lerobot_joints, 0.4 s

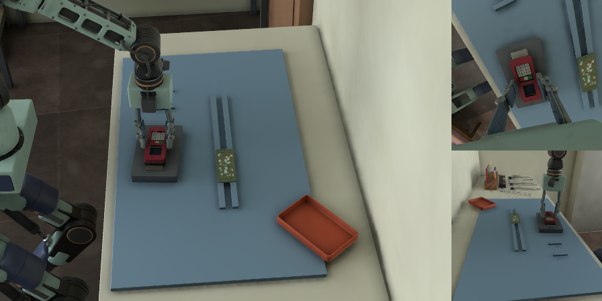R joints 33 14 31 114 -9 55 -84, 441 -40 70, 0 0 -100, 100 -7 0, 49. Torso joints 259. Camera 611 -1369 1319, 0 72 -70, 100 -2 -2
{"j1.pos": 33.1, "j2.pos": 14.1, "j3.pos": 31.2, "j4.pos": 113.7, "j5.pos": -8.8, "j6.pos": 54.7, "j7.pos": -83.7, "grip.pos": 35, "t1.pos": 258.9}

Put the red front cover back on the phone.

{"j1.pos": 33.0, "j2.pos": 14.5, "j3.pos": 31.1, "j4.pos": 114.0, "j5.pos": -9.0, "j6.pos": 54.0, "j7.pos": -83.5, "grip.pos": 28, "t1.pos": 258.9}
